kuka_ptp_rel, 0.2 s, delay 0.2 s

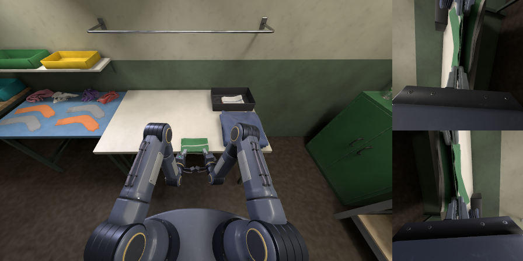R joints -3 85 -3 105 -7 -83 -105, 550 -55 826, 94 24 -25, 26 0 97, 3. L joints -11 86 -12 107 -1 -85 -94, 545 71 827, 95 -21 -25, -25 -1 -97, 3. Torso joints 595. Base. Head 0 49. Camera 52 0 1606, 66 0 -75, 0 -100 0

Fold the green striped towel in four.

R: GRIP(16.2)
L: GRIP(15.8)
